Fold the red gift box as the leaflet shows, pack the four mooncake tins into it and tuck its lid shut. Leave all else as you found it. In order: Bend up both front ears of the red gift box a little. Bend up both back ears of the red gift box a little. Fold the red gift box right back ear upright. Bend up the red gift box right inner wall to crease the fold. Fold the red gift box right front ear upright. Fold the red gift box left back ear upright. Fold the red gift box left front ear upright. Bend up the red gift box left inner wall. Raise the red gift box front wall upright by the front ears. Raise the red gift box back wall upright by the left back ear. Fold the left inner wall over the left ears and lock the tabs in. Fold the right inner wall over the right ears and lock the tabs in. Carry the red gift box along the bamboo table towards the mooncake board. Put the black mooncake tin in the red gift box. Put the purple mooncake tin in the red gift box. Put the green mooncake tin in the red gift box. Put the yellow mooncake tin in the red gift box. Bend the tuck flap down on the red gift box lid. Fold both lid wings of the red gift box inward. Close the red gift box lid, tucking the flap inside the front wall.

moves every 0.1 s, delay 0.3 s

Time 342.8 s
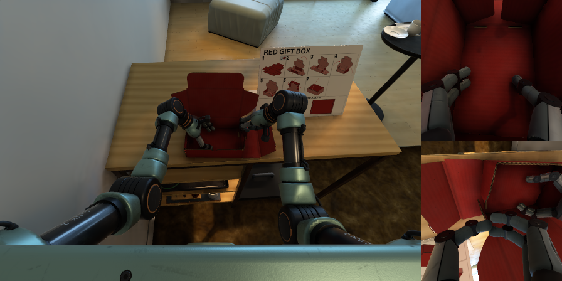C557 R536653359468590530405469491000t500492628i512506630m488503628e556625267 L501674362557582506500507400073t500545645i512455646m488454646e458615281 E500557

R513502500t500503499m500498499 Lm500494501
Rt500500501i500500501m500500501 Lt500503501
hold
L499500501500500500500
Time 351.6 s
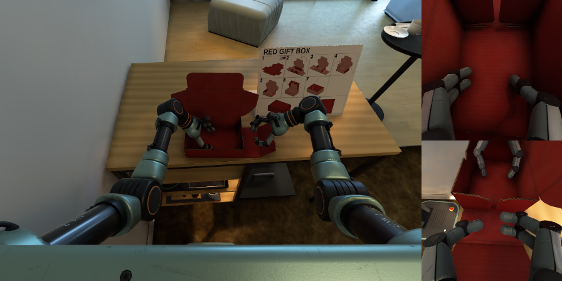C557 R545663358428570501487485598027t500477629i512521631m488522631e578616279 L501674361557582506499507400068t500541645i512456647m488454646e458616279 E500557

R513485500521477488500
R514489500521477489500
R515494499521477489500
R517502500521477489500
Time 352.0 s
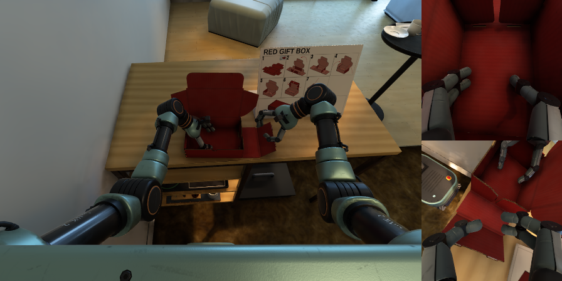C557 R552655358441581503451462578029t500476629i512522631m488522631e580616278 L501674361557582506499507400068t500541645i512456647m488454646e458616279 E500557

R519510501521477489500
R521515501521477489500
R519519501521478490500
R512526501520480493500
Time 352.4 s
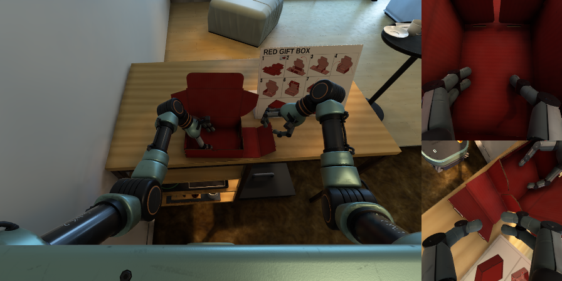C557 R559653358453587512423453542029t500476629i512522631m488522631e582618274 L501674361557582506499507400068t500541645i512456647m488454646e458616279 E500557

R503530501516482498500
R494525501509488503500
R487517501504495507500
R485513500501498506500
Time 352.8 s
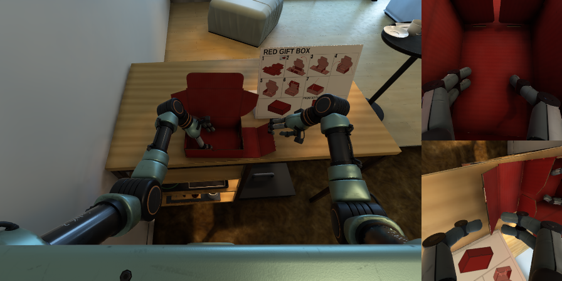C557 R567661359459588525409458499029t500476629i512522631m488522631e586621266 L501674361557582506499507400068t500541645i512456647m488454646e458616279 E500557

R487511500500499504500
R491507500
hold
hold
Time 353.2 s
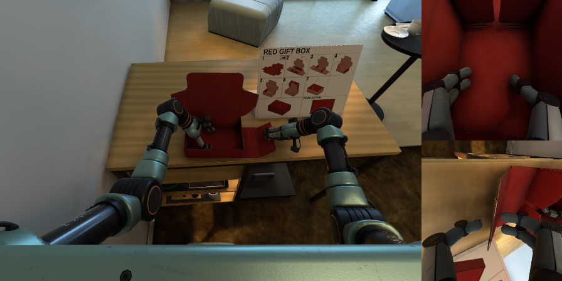C557 R563670359450582527413452485029t500476629i512522631m488522631e585622264 L501674361557582506499507400068t500541645i512456647m488454646e458616279 E500557

hold
Rt500507500i500495500m500495500
hold
Ri500495500m500495500
Ri500495500m500495500
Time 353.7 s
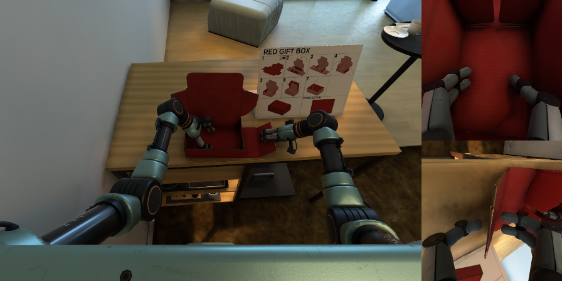C557 R561672359448581527414451484029t500476629i512522631m488522631e584622264 L501674361557582506499507400068t500541645i512456647m488454646e458616279 E500557

Rt500502500i500495500m500495500
Rt500502500i500495500m500495500
Rt500503500i500495500m500495500
Rt500503500i500495500m500495500
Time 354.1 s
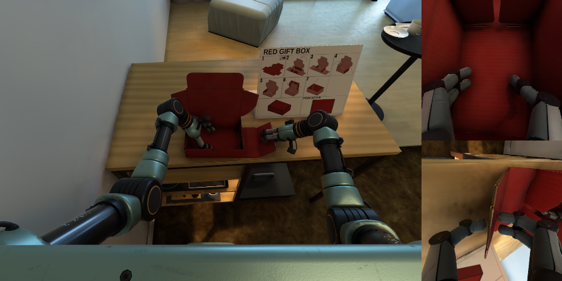C557 R561672359448581527414451484017t500483629i512517631m488517631e584622264 L501674361557582506499507400068t500541645i512456647m488454646e458616279 E500557

Rt500504500i500494500m500495500
Rt500504500i500494500m500495500
Rt500499500i500500499m500495500
Rt500501498i500497497m500499499
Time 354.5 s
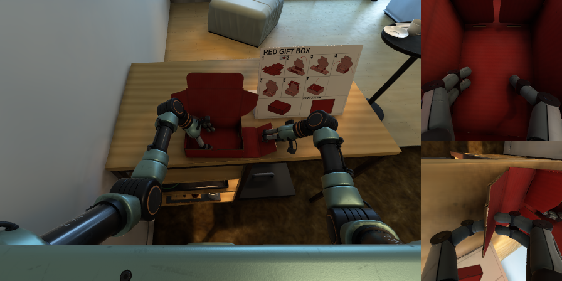C557 R561672359448581527414451484008t500486630i512511631m488511631e584622264 L501674361557582506499507400068t500541645i512456647m488454646e458616279 E500557

Rt500503497i500495496m500499498
Rt500506496i500494496m500498497
R499499501i500494497
R498497500500500499500i500493497m500498499
